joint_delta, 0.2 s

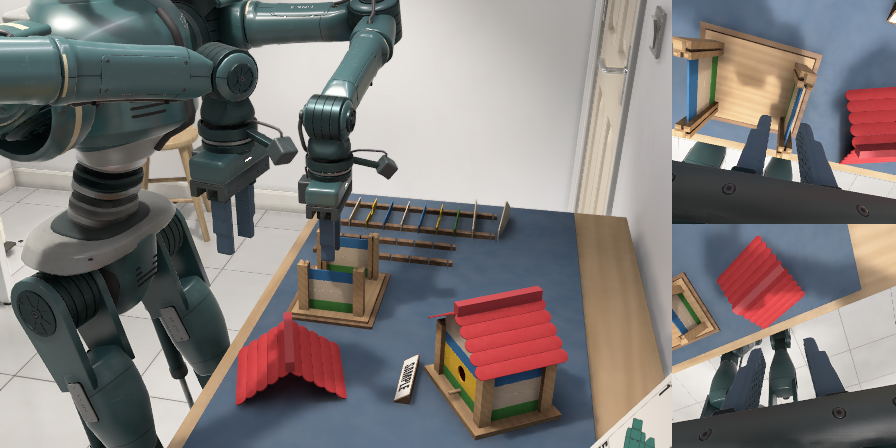R joints 126 54 -120 126 -73 79 -115, 356 -211 1079, 0 0 -100, 0 -100 0, 40. L joints 96 14 -106 102 -88 75 97, 393 1 966, 0 0 -100, 19 -98 0, 27. Torso joints 456. Base. Camera 813 -945 1513, -36 82 -44, 92 39 -1

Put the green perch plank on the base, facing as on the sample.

R500499500500500500500500 L516563496573495501589500 B500500500
